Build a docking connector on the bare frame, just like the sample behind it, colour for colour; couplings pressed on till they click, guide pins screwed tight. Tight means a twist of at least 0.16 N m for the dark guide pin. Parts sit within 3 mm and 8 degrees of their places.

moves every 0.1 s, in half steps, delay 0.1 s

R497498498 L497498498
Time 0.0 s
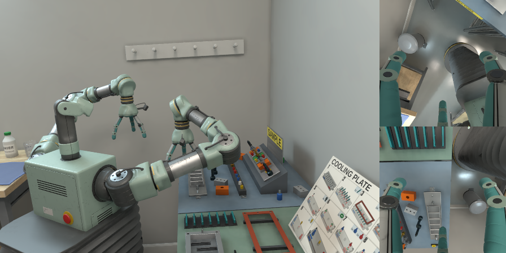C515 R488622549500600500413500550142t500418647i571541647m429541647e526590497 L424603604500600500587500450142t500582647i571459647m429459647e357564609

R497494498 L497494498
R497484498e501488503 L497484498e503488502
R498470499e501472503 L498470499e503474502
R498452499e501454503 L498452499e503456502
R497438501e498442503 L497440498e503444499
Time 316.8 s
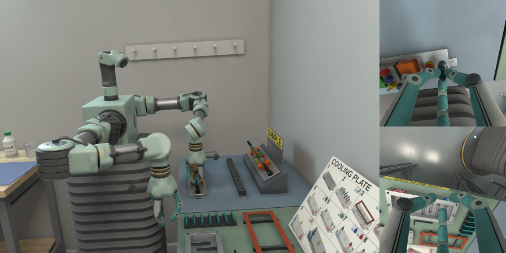C515 R473636466500600500529500596030t500478647i520512647m480512647e409572435 L501653569499600500538500408010t500512648i511494648m488493648e506573637

Lt500483489i478513483m524514483
Li479512485
Lt500484491m522513485
L499496502500502500500
L499496502500514500500
L499496502498530499500
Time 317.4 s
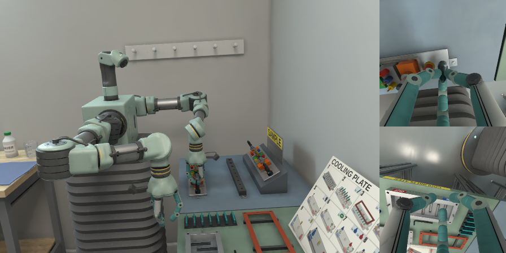C515 R473637466500600500529500596030t500478647i520512647m480512647e409572435 L501653569499600500538500407007t500512646i510495646m489494647e507574637

L499496502498544499500
L497496501498550499500
L497496501500552500500
L497496501500552500500t500483490i479514484m525511483
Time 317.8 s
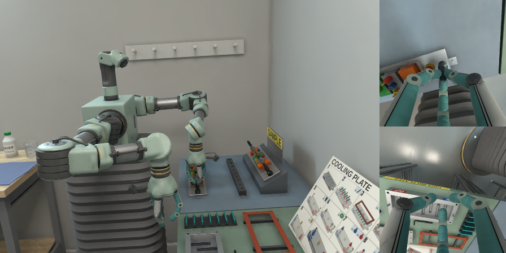C515 R473636466500600500529500596030t500478647i520512647m480512647e409572435 L501653569499600500521500402008t500512646i509494646m488495647e506572636

L496496503501552498500t500481489i477516482m528512481
L496496503500552500500t500479487i475517479m531513477
L496496503498554499500t500478486i475518478m533513476
L496496503500552500500i475519478
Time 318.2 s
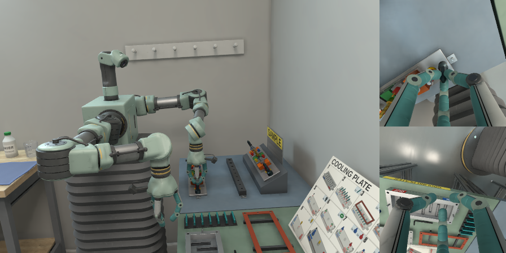C515 R473637466500600500529500596030t500478647i520512647m480512647e409572435 L501653569500600500493500400007t500511646i508493646m487496647e506570635

L496496503500544500500m534511476
L496494503500532500500
L496494503500524500500t499478486i477521478m534510476
L498494503498518499500
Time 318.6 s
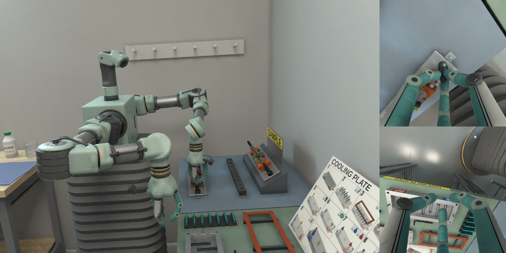C515 R473637466500600500529500596030t500478647i520512647m480512647e409572435 L501653569499600500469500405007t500511646i507492646m487497646e506568635

L498494503498518499500
L497494505500518500500t499478486i478523478m535509475
L497494505500528500500
L496494503501536498500t499478487i479524479m536507476
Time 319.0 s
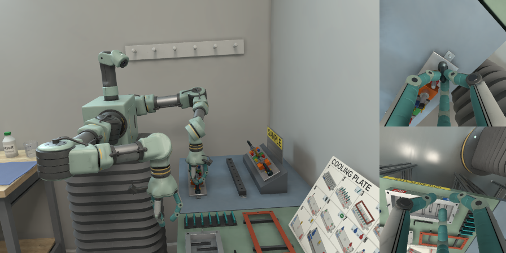C515 R473637466500600500529500596030t500478647i520512647m480512647e409572435 L501653569499600500460499409007t500511646i506492646m487497646e506568635

L498494503500536500500t499478487
L497494505500530500500t499478487m536506476
L497496505500522500500t499478486i480526478
L497496505500520500500t498478486m537505475
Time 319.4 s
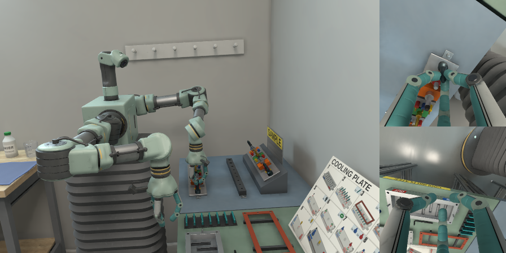C515 R473637466500600500529500596030t500478647i520512647m480512647e409572435 L501653569499600500444500417007t500511646i506491646m487498646e506567634

L496498503500498500500t498478486i481527478
Lt498478486m537504475
Lt498478486i481528478
Lt498478486m538504475
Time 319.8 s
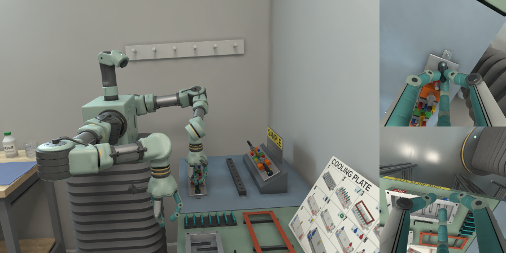C515 R473637466500600500529500596030t500478647i520512647m480512647e409572435 L501653569499600500441499419007t500511646i506492646m487497646e506566634

Lt498478486m538503475
Lt498483490i482521483m531505481
Lt500494497i494507496m510502496
Lt500501500i501500500m499500500
Lt500502500i502500500m499499500
L498498503t500503500i503499500m498498500
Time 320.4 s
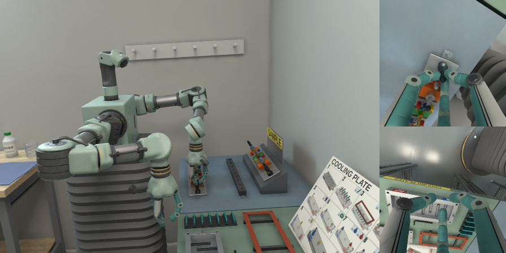C515 R473637466500600500529500596030t500478647i520512647m480512647e409572435 L501653569499600500443499418010t500512646i507490646m486497647e506566634

Lt500504500i503499500m497497500
Lt500506500i507499500m497495500
Lt500504500i507500500m498496500
Lm500497500
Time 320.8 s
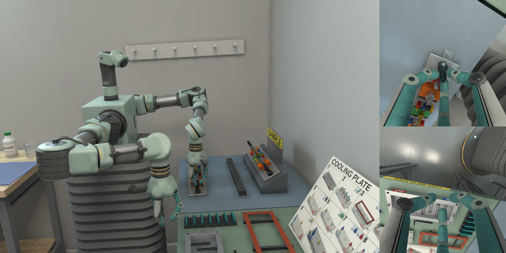C515 R473637466500600500529500596030t500478647i520512647m480512647e409572435 L501653569499600500443499418018t500517646i512489646m483494647e506567634

Li502501500m500498500
hold
Lm500499500
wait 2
L497474501
L498450503
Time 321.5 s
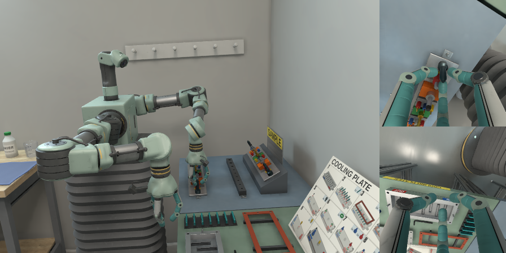C515 R473637466500600500529500596030t500478647i520512647m480512647e409572435 L501653569499600500443499418022t500519646i516490646m483490647e506567634

L504430518500494500500
L511424538500486500500
L525430574500476500500
L536440607500468500500
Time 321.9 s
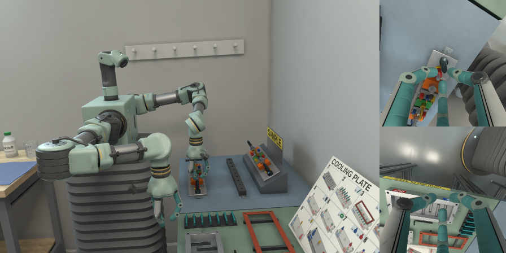C515 R473637466500600500529500596030t500478647i520512647m480512647e409572435 L502645571499600500445500417022t500519646i516490646m483490647e505561637

L546454634500462500500
L550466648500458500500
L553476654500456500500
L554482657501456498500
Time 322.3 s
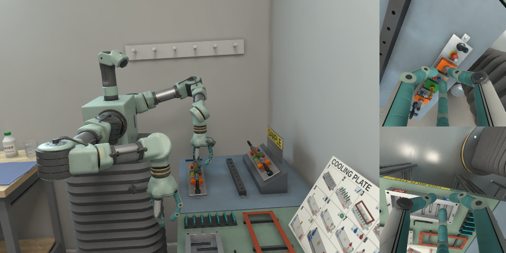C515 R473636466500600500529500596030t500478647i520512647m480512647e409572435 L508637588499600499461499408022t500519646i516490646m483490647e502555655

L554488657501456498500
L554492657501456498500
L554496657500456500500
L554498657500456500500
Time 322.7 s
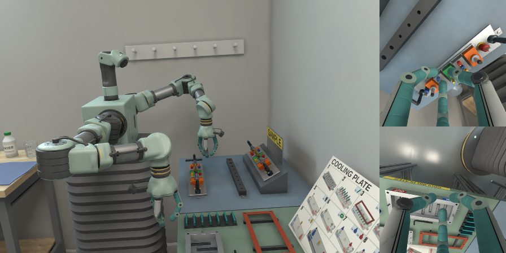C515 R473636466500600500529500596030t500478647i520512647m480512647e409572435 L517635612500600499483499401022t500519646i516490646m483490647e494554676

L552502653502458501500
L548504644503462499500
L540504621503470499500
L530502593501480498500
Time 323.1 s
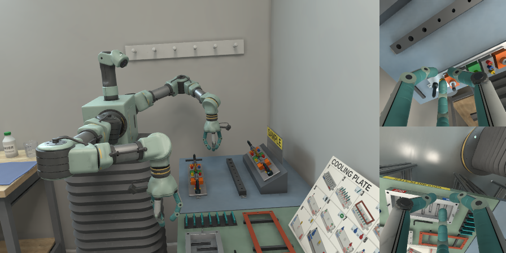C515 R473636466500600500529500596030t500478647i520512647m480512647e409572435 L525636636500600499506499400022t500519646i516490646m483490647e485556690

L518500558
hold
hold
hold
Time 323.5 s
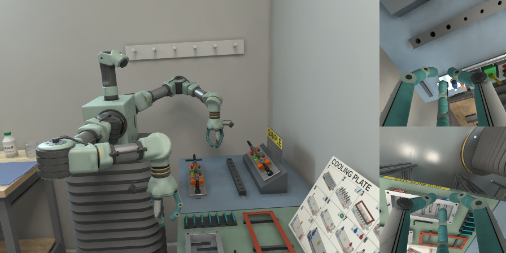C515 R473636466500600500529500596030t500478647i520512647m480512647e409572435 L529636647500600500515500401022t500519646i516490646m483490647e481557695

L499498502
hold
hold
hold
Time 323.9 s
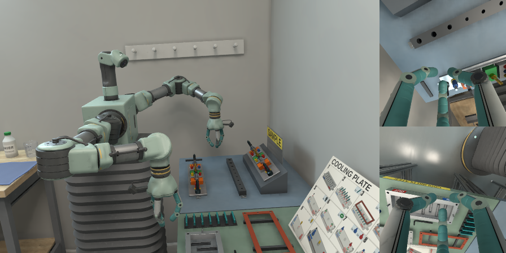C515 R473637466500600500529500596030t500478647i520512647m480512647e409572435 L530636648500600500515500401022t500519646i516490646m483490647e481557695

hold
hold
hold
hold
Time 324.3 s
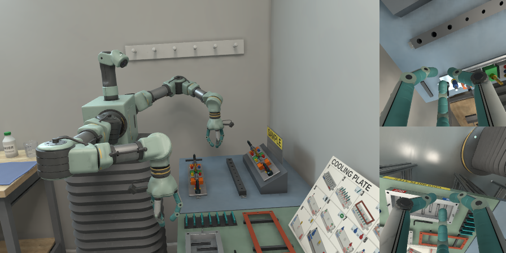C515 R473636466500600500529500596030t500478647i520512647m480512647e409572435 L530636648500600500515500401022t500519646i516490646m483490647e481557695

done
